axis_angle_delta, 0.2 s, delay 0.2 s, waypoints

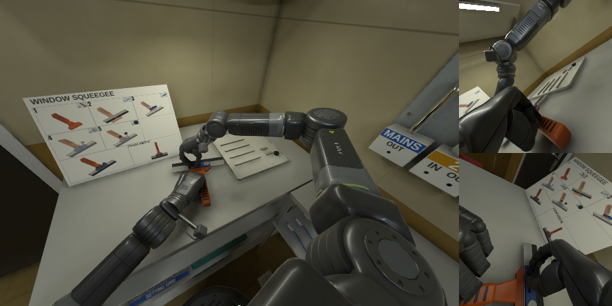R 543 -237 837, 0 0 -100, 77 64 0, 21, tips 16 28 125, 24 63 126, 6 64 125, -10 40 66, -21 39 59. L 421 -218 832, 32 -52 -79, -41 68 -61, 0, tips 21 -44 80, 17 -49 125, 6 -44 74, -10 -40 66, -22 -39 60. Base. Head -39 36. Camera 123 -56 1300, 55 -50 -67, -62 -78 8

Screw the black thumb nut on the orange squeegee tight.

right position: 0.0 0.0 -0.2; rotation: 0.00 0.00 -1.00 34.9; gripper: 0.2; thumb: 0.4 3.2 -1.3; index: -0.2 -1.5 -0.6; middle: 0.0 -1.5 -0.7; ring: 0.0 0.0 -0.5; little: 0.1 0.1 -0.5
left position: 0.2 0.1 -1.0; rotation: 0.66 0.38 0.65 1.3; thumb: 0.1 0.1 0.0; index: 0.0 0.9 -0.3; middle: 0.0 0.0 0.1; ring: 0.0 0.0 0.1; little: 0.0 0.0 0.0
base: 0.0 0.0 0.0
